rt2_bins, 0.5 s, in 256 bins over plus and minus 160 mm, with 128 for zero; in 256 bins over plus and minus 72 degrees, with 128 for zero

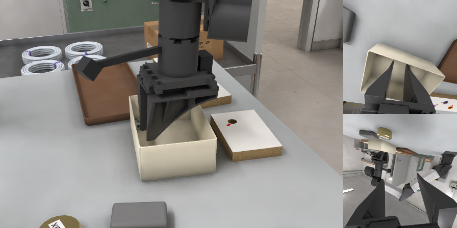R 193 -91 125, 48 84 -26, -85 37 -37, 75. L 429 134 49, -5 0 -100, -20 98 1, 28. Camera 387 -382 363, 13 86 -49, 99 -16 -1

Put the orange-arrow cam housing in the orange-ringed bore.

0 128 128 128 128 128 128 0 124 119 110 128 127 109 160
